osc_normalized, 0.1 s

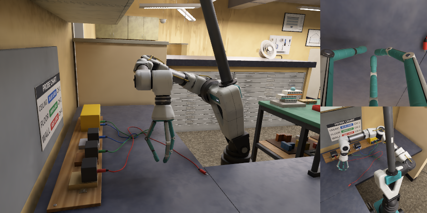R 471 295 813, -2 23 -97, -91 39 11, 16, tips 0 -24 200, 8 5 199, -8 5 199. Base. Camera 624 1034 1223, -17 -95 -26, -99 16 3

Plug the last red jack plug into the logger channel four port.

[-0.072, -0.008, -0.011, -0.003, -0.010, 0.105, 0.83, 0.000, 0.000, 0.000, 0.000, 0.000, 0.000, 0.000, 0.000, 0.000, 0.000, 0.000, 0.000]
